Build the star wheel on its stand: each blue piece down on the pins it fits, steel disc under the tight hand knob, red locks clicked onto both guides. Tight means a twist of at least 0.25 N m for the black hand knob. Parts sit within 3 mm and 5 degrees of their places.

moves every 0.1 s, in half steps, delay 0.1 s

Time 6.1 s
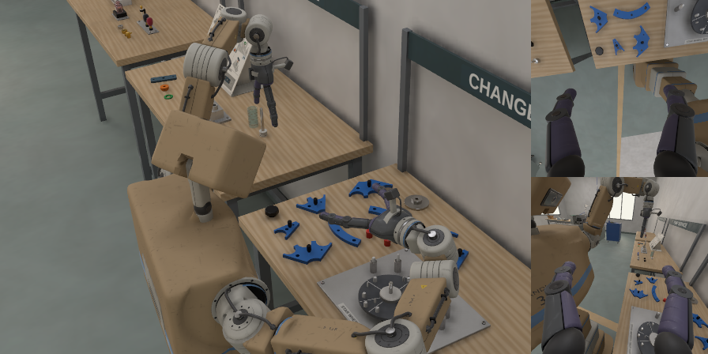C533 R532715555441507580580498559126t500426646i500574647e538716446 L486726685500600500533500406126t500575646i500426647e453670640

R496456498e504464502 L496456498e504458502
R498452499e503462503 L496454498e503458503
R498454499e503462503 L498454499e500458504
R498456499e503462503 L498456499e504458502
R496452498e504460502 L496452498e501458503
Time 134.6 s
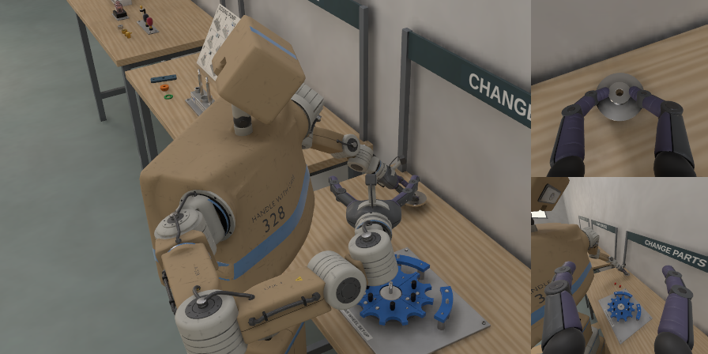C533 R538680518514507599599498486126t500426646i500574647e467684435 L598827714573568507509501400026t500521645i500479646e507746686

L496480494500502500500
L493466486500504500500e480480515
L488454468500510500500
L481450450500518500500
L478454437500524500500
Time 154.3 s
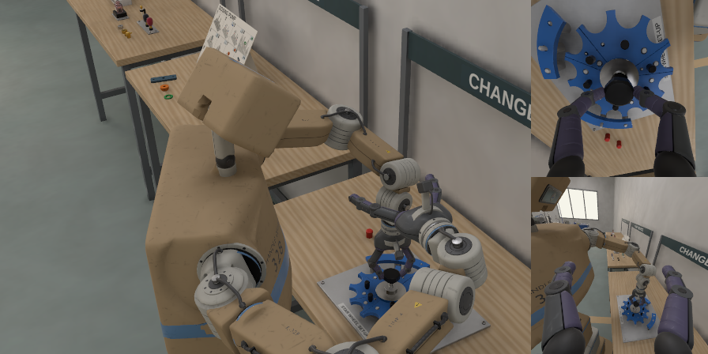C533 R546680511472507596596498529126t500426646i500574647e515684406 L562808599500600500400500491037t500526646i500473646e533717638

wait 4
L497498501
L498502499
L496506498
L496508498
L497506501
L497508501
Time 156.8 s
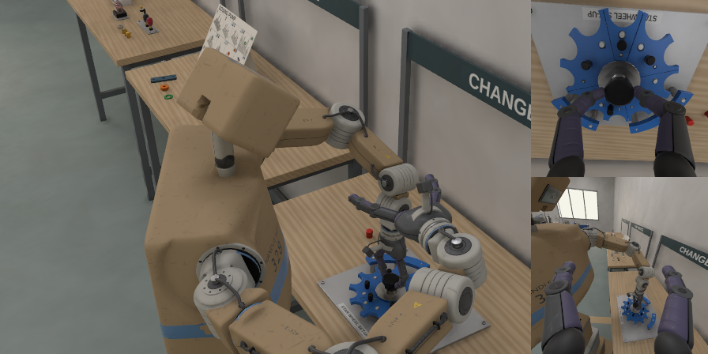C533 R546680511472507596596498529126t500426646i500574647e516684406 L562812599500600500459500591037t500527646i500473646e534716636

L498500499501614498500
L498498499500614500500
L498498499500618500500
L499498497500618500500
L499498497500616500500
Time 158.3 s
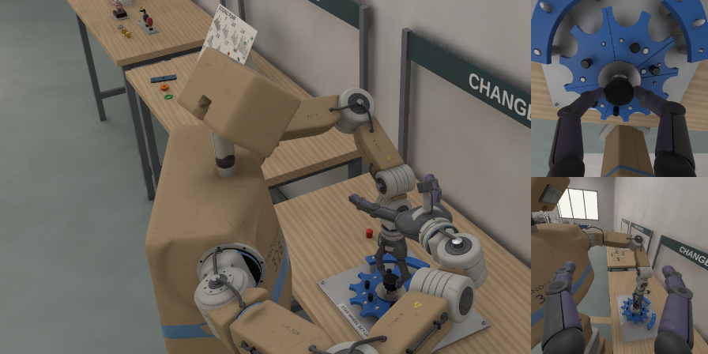C533 R546680511472507596596498529126t500426646i500574647e516684406 L562812599500600500547499412037t500526646i500473646e539703630

L496500498500616500500
L496500498500610500500
L496498500500568500500
L496498500500528500500
hold
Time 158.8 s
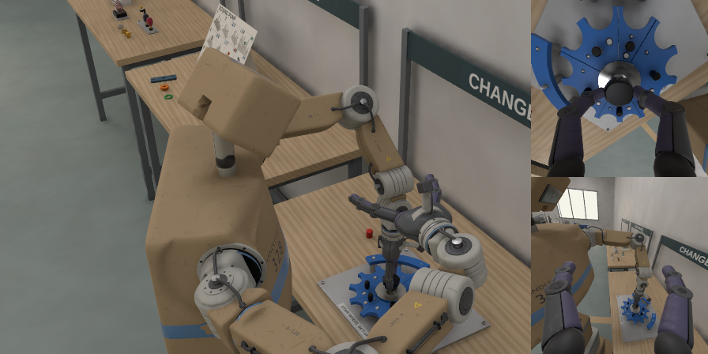C533 R546680511472507596596498529126t500426646i500574647e515684406 L562812598500600500467500406037t500526646i500473646e541698626

hold
L497500501500488500500t500488497i500519495
L496502500500472500500t500496499i500507499e495522511
L496502500500440500500t500501500i500499500e483544532
L497502501500410500500t500503500i500497500e481554533
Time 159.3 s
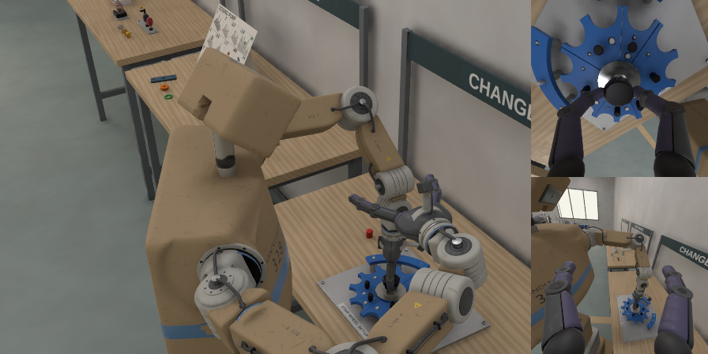C533 R546680510472507596596498529126t500426646i500574647e515684406 L562812598500600500480500402038t500526646i500472646e541699627

L498500504500394500500t500504500
L497498501501390498500
L497498501501392498500t500502500
L497498501500392500500
L497498501500392500500
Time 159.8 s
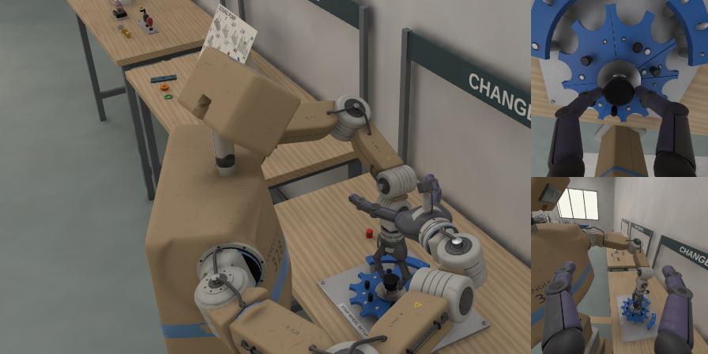C533 R546680511472507596596498529126t500426646i500574647e515684406 L562813599501600500567499426045t500531646i500469646e537709634

L497498501500392500500t500501500i500499500
L497496501500390500500
L497496501500392500500
L497498501500392500500e495514502
L497498501500394500500e498508499
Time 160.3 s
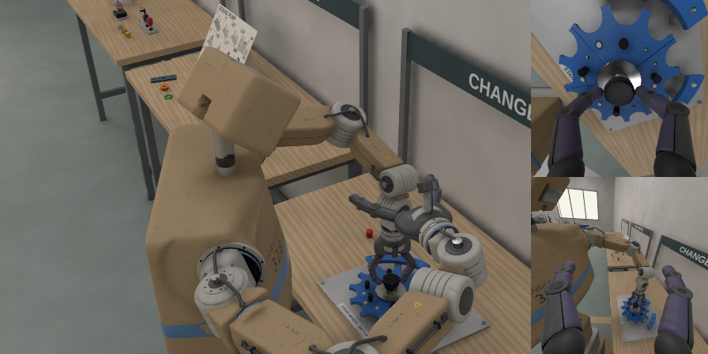C533 R546680511472507596596498529126t500426646i500574647e515684406 L562812599500600500599500514046t500532646i500469646e535715636

L498498499500390500500
L498498499500392500500
L496498500500390500500
L497496501500392500500e496512498
L497498501500392500500
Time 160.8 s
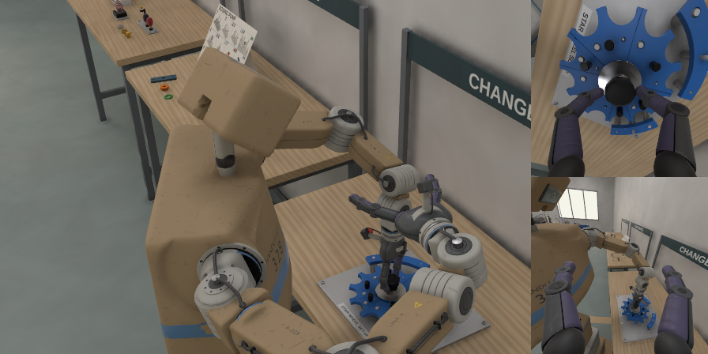C533 R546680511472507596596498529126t500426646i500574647e515684406 L562813598500600500544500590047t500532646i500469646e533718637

L497498501500392500500
L497498501500392500500e501502498
L497496501500392500500
L497496501500392500500e502500496
L497498501500390500500e502502496
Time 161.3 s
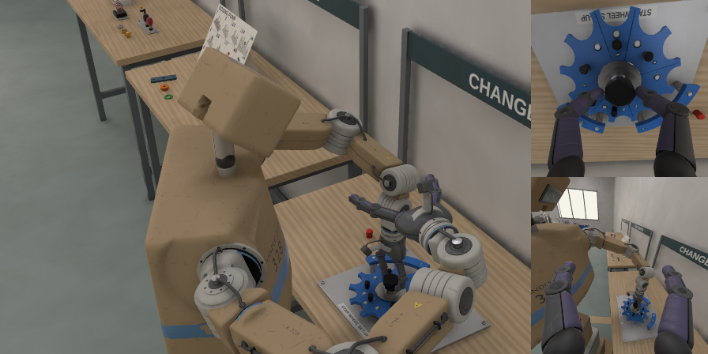C533 R546680511472507596596498529126t500426646i500574647e515684406 L562812598500600500451501587047t500532646i500469646e532720637

L497498501500390500500e502500496
L496498500500392500500t500496500i500504500e502502496
L496496500500392500500e504496495
L496498500500402500500t500496500i500505500
L498498499500456500500t500496500i500499500
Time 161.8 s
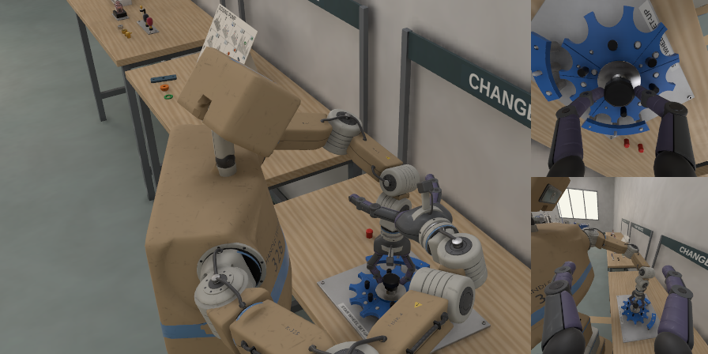C533 R546680511472507596596498529126t500426646i500574647e515684406 L562812599500600500400500509041t500529646i500471646e532720637

L497498501500522500500i500505499
L497496501501574498500t500488497i500519495
L499498502501602498500t500480493i500532488
L499498502500614500500t500477491i500535486e511478494
L497496501500614500500t500475490i500535485
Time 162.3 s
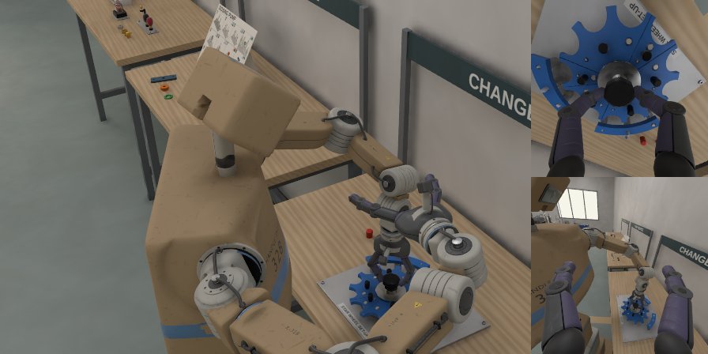C533 R546680511472507596596498529126t500426646i500574647e516684406 L562813598501600500413501549036t500527646i500474646e533719637

L498496499500614500500
L500496500500618500500t500476491
L500496500500616500500
L498496499500616500500
L498496499500616500500
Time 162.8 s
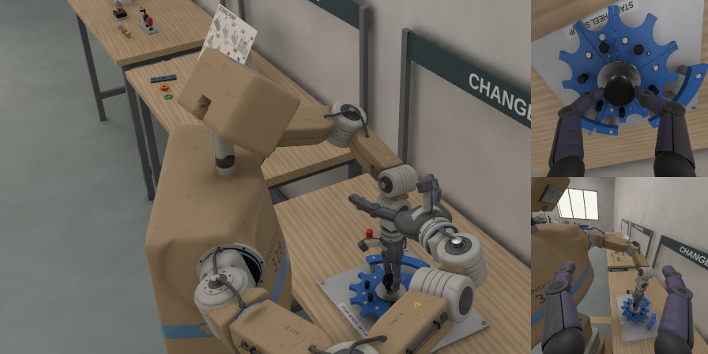C533 R546680511472507596596498529126t500426646i500574647e516684406 L562813599501600500497500600036t500526646i500474646e535714636

L498496499500616500500
L499496497500616500500
L499496497500616500500
L499496497500614500500e511476485
L499496497500614500500
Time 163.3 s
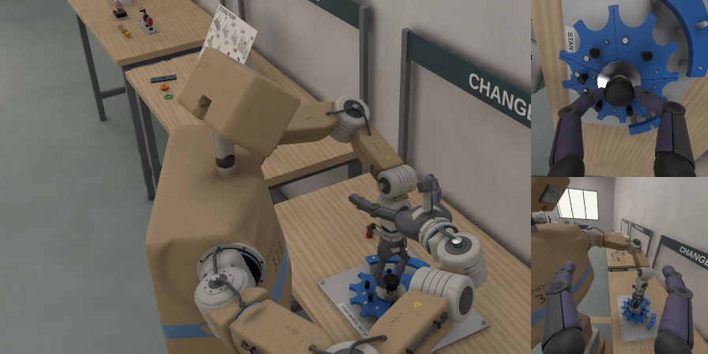C533 R546680511472507596596498529126t500426646i500574647e516684406 L562813599500600500584500554036t500526646i500474646e537710634

L497496497500616500500
L496496498500616500500e506492492
L496496498498618499500
L496494498498616499500e500502500
L496494498500618500500e502504496
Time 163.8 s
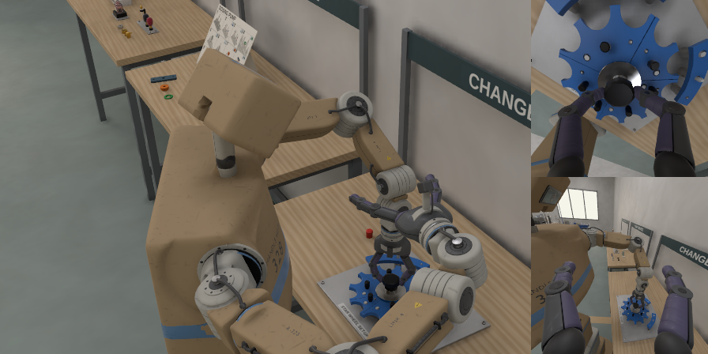C533 R547680511472507596596498529126t500426646i500574647e516685406 L562813599500600499589499455036t500526646i500474646e538706632

L496496498500616500500e502504495
L496496498500616500500e502502496
L496494498500614500500e502500495
L496494498500616500500e502504496
L496496500500608500500
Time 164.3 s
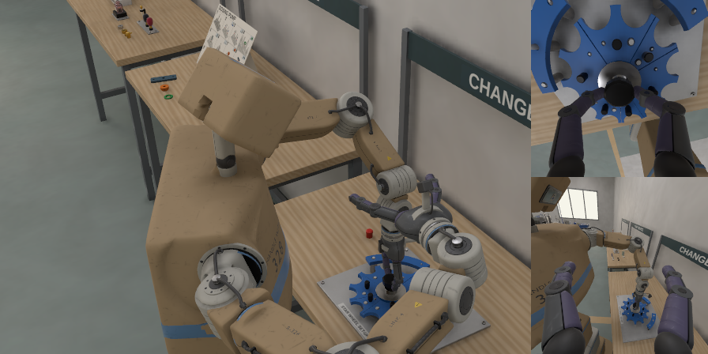C533 R546680511472507596596498529126t500426646i500574647e515684406 L562813599500600500507500400036t500526646i500474646e538706632

L496496500500568500500
L496494500500526500500
hold
hold
L497496501500488500500t500482494i500527491
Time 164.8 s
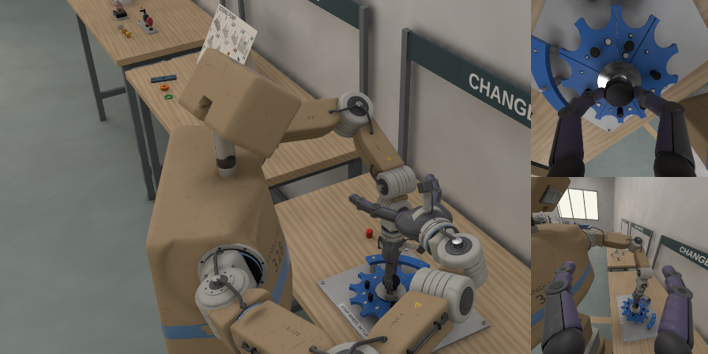C533 R547680511472507596596498529126t500426646i500574647e515685406 L562813598500600500466500406036t500526646i500473646e538706632

L497498501500472500500t500494498i500510498
L496496500500440500500t500501500i500499500
L496496500500410500500t500503500i500497500
L497498501500394500500t500504500i500497500
L499498502501390498500
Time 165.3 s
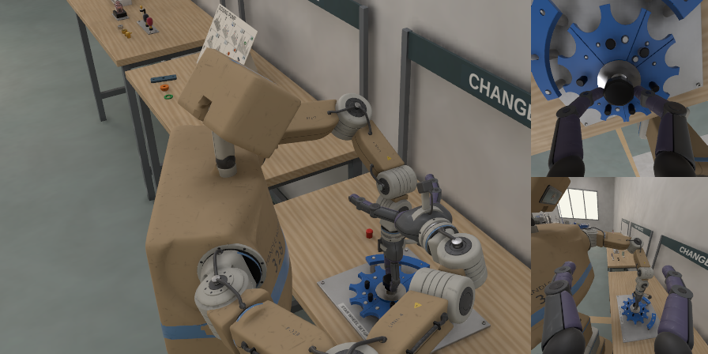C533 R546680511472507596596498529126t500426646i500574647e515685406 L562813598500600500515500401043t500529646i500470647e538708633

L497498501501392498500
L497498501500392500500
L497498501498390499500t500501500
L497498501500388500500
L497498501500390500500
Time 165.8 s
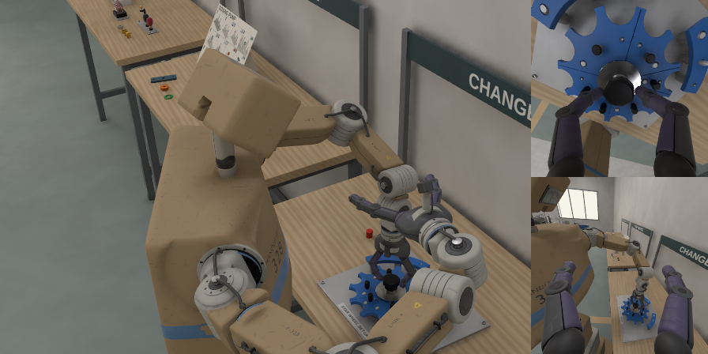C533 R546680511472507596596498529126t500426646i500574647e516685406 L562813599501600499590499457046t500531646i500469647e535713636

L498498499500394500500
L496498500500392500500
L496498500500390500500
L497496501500390500500
L497498501500392500500e497510497
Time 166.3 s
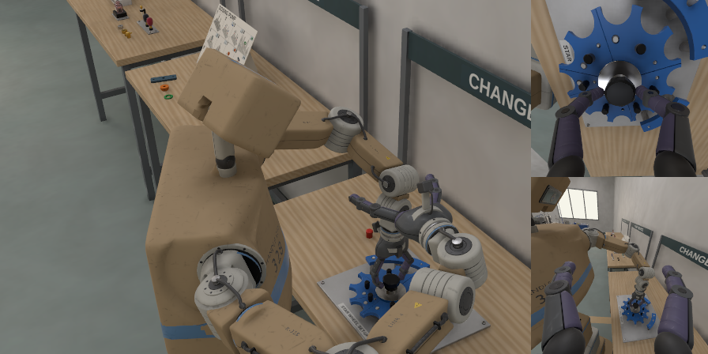C533 R546680511472507596596498529126t500426646i500574647e516685406 L562813598501600500586500551046t500532646i500469647e533719637

L497498501500392500500
L498498499500392500500e502500495
L498498499500394500500
L497496501500392500500e504496495
L497496501500392500500
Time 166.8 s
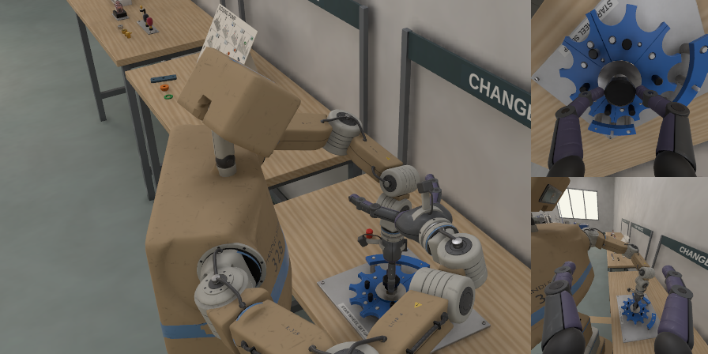C533 R546680511472507596596498529126t500426646i500574647e516684406 L562813598501600500507500600046t500532646i500469647e532721637

L497496501500390500500e502500496
L496498500500392500500e502502496
L497498501500390500500e503496497
L497498501500392500500
L497496501500390500500t500496500i500505500e502500496
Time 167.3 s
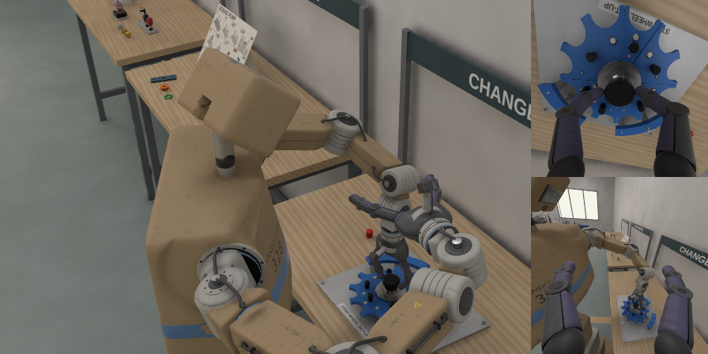C533 R546680511472507596596498529126t500426646i500574647e515684406 L562813599500600500421500562046t500532646i500469647e532721637

L496498500500390500500e502498496
L498496499499402497500t500496500i500505500
L497498501500458500500t500499500i500502499
L497498501500522500500t500491498i500514496
L497498501500574500500t500482495i500528490
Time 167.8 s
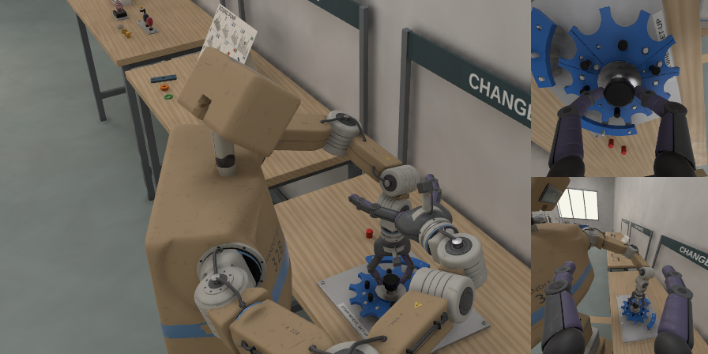C533 R546680511472507596596498529126t500426646i500574647e515684406 L562813598500600500400500500040t500529646i500472647e532721637

L497496501500602500500t500476491i500535485e511480496
L497496501500614500500
L497496501500614500500t500476491i500535485
L497496501500614500500
L498496499500616500500
